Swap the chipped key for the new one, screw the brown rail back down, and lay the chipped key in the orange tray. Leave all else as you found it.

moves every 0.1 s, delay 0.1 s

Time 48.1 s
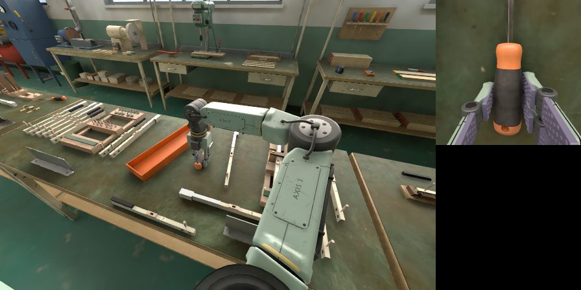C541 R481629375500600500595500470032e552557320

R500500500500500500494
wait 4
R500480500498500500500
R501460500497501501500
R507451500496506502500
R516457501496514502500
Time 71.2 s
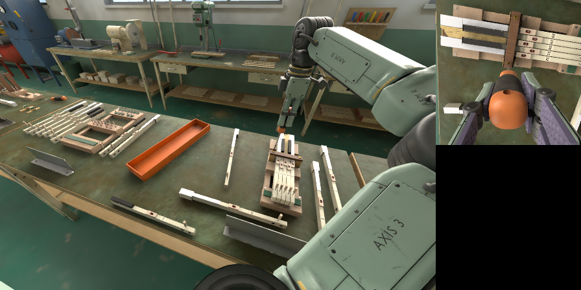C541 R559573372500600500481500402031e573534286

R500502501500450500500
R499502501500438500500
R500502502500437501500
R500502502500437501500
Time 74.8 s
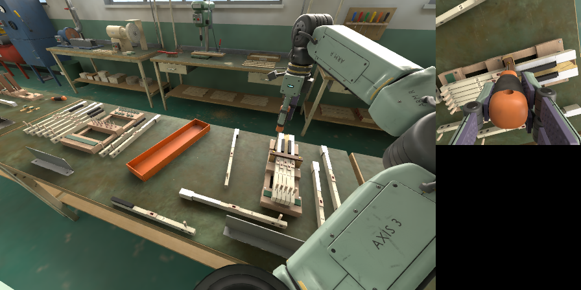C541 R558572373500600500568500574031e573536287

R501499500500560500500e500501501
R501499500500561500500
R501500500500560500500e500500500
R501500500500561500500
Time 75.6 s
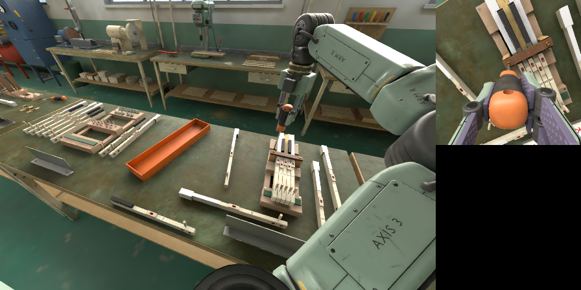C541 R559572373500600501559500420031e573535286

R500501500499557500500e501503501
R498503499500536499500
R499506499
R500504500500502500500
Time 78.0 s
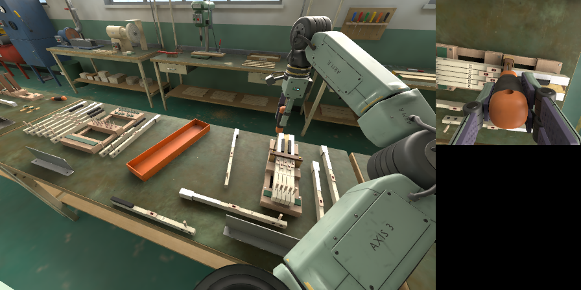C541 R557573372500600501509499600031e577546291

R501502499500438500500
R500502499500438499500e500500500
R502502500500439500500e500498498
R502502500500439500500
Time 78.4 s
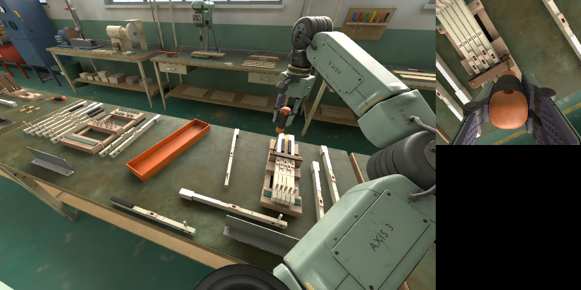C541 R558573372500600500428500569031e577546290

R502501500500442500500
R501498501500461500500
R500496501500488500500
R499495501500520500500
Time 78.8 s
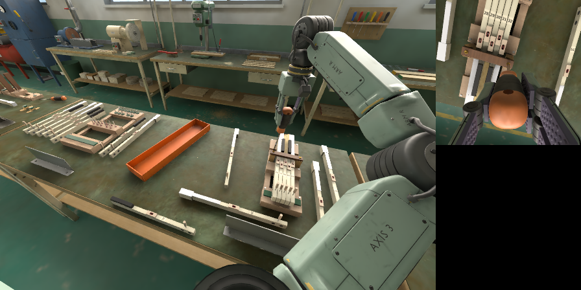C541 R558573371500600500400500502031e577547290

R499497500500543500500
R499499500500554500500
R499500500500555500500
R499500501500557500500
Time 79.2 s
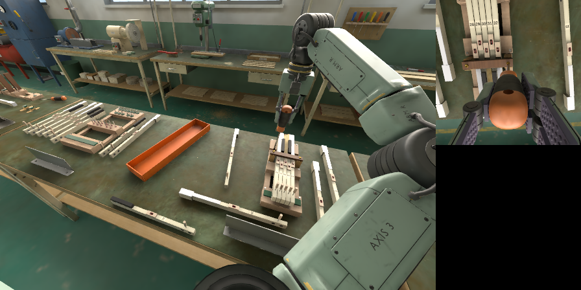C541 R558572372500600500413500549031e576544290

R499500500500556500500
R499499501500556500500
R499500501500558500500
R500500501500556500500
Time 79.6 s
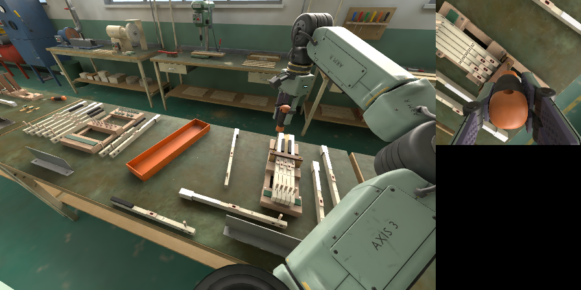C541 R557572372500600500476500597031e575540288

R501500501500557500500
R501499502500556500500
R501499502500557500500
R501500501500556500500e499498499
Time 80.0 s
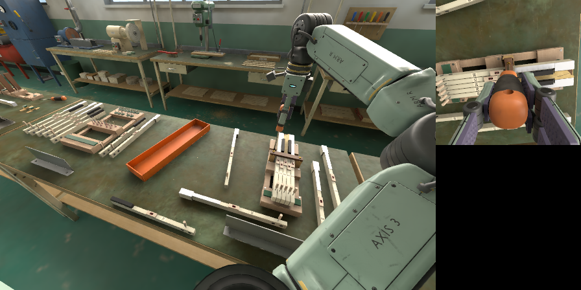C541 R558572373500600500554500584031e573536287

R501500501500556500500e501502500
R501500500500556500500e501501500
R501500500500553500500e502503500
R501503500500534500500
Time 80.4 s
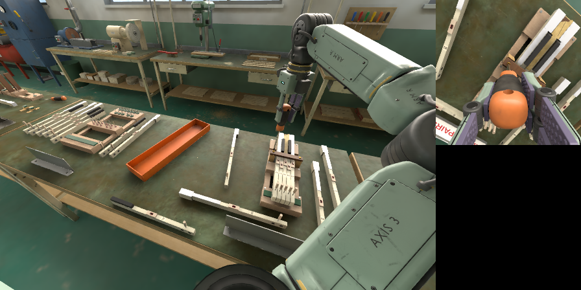C541 R558572373500600500598500519031e572535287

R501506500500513500500
hold
hold
R500502500
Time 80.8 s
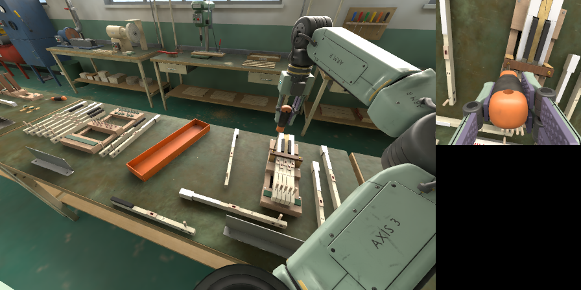C541 R558573373500600500599500488031e573536287

hold
R499502500500496500500
R499502500500479500500
R499502500500459500500
R499502500500449500500
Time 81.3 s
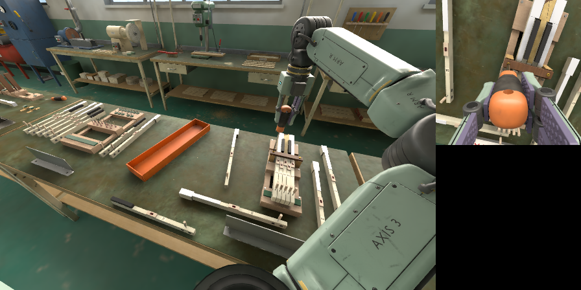C541 R558573373500600501600500500031e574537287

R499502499500446500500
R499502499500446500500
R499502499500447500500
R499502500499446500500
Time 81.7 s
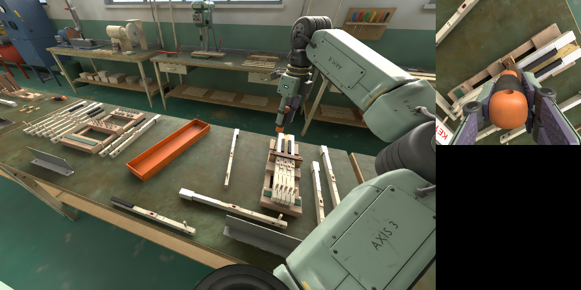C541 R558573373500600501574499568031e575541289

R499502500499446500500
R500502498500446500500
R501502499500445501500
R501502498500445500500e501500500
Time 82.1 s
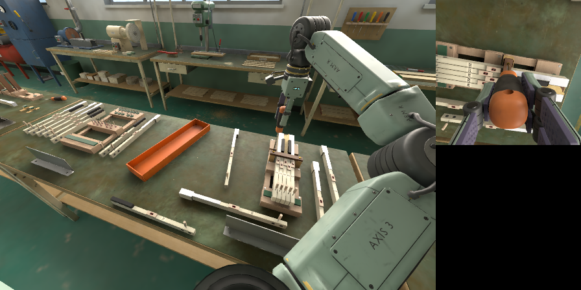C541 R557573372500600500507500600031e576545290

R501502498500445500500
R501502499500446500500
R501502500499449500500e500501501
R501502501499467500500
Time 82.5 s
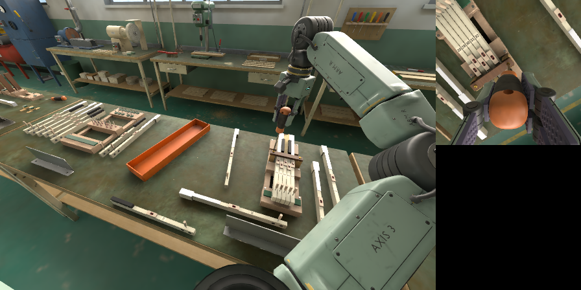C541 R558573372500600501435499576031e577547290

R501502500500487500500
hold
R500502500
R499500500500501499500
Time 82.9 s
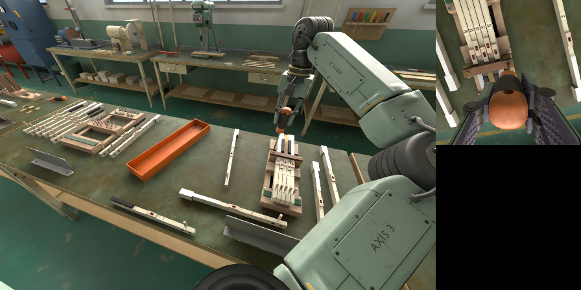C541 R558573372499600500416499554031e577546290

R500493500500507499500
R502485499500516500500
R505486498500532500500
R508493497500546500500
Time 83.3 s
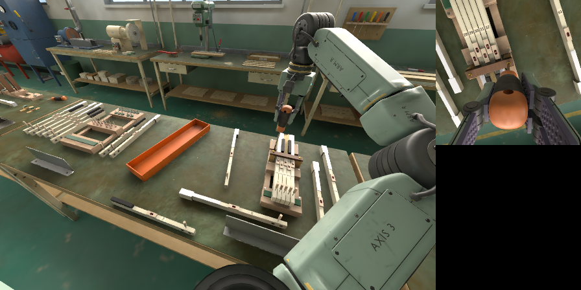C541 R558571371500600500423500563031e576544290

R509498497500553500500
R510499497500554500500
R510499497500555500500
R511500497500555500500e498488490
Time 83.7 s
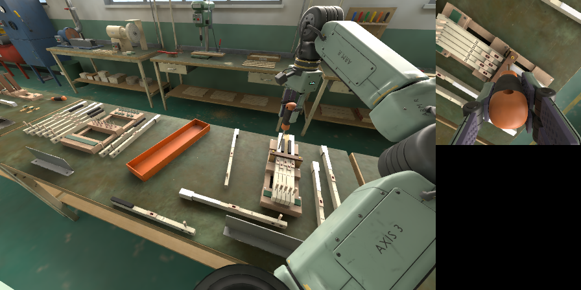C541 R562569370500600500483500599031e576540287

R511500497500554500500
R512499496500555500500
R511499497500556500500
R511499497500556500500e501496494
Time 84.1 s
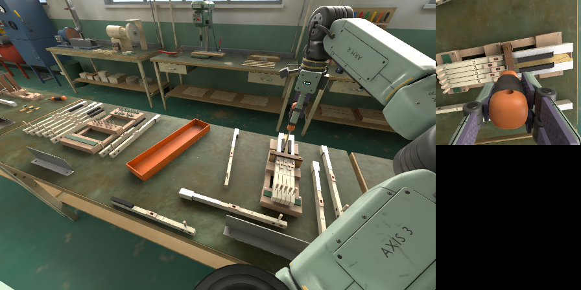C541 R566569369500600500558500581031e575535283

R511500497500555500500e502500496
R511500496500554500500e501498495
R511500496500554500500e503502496
R511499496500555500500e503501497
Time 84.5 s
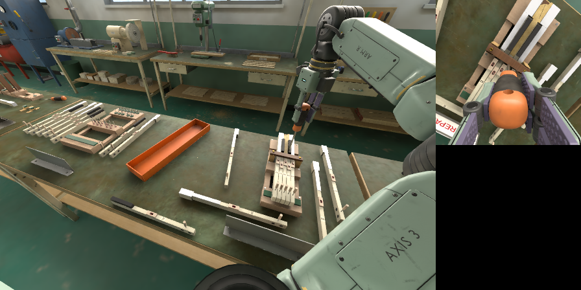C541 R571568367500600500599500515031e575534281

R511500496500556500500e501497496
R511499496500555500500e502500497
R511499497500555500500e502501497
R510500497500555500500e500497497
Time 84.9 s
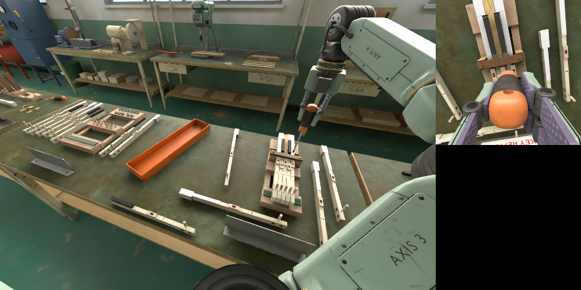C541 R576568366500600500580500440031e576534279

R510500496500555500500e502500498
R510500496500554500500e502501498
R509504497500554500500e501498497
R507507500499550500500e502504498
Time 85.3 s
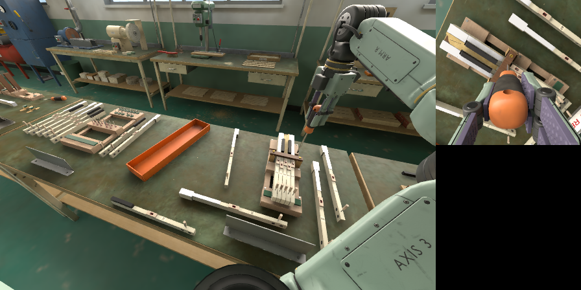C541 R580568364500600500514500401031e577534278

R503505499500532500500e505507500
R500503499500512500500
R500500499500502500500
hold
